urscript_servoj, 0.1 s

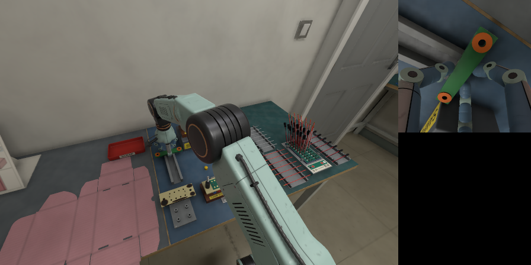R joints -13 42 62 -3 65 14, 600 144 31, 1 0 -100, 100 1 1, 27, tips 0 -24 146, 17 12 145, -17 11 145. Torso joints 153. Base. Camera 61 181 611, 70 -26 -66, -34 -94 0
servoj([-0.2310, 0.7352, 1.0757, -0.0484, 1.1325, 0.2390])
rq_move(206)
set_thumb([0.000, -0.024, 0.146])
set_index([0.017, 0.012, 0.145])
set_middle([-0.017, 0.011, 0.145])
set_torso([0.153])
set_base([0.000, 0.000, 0.0000])

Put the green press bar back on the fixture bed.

servoj([-0.2312, 0.7328, 1.0742, -0.0483, 1.1365, 0.2389])
rq_move(233)
set_thumb([0.000, -0.017, 0.144])
set_index([0.013, 0.007, 0.143])
set_middle([-0.013, 0.006, 0.143])
set_base([0.000, 0.000, -0.0001])
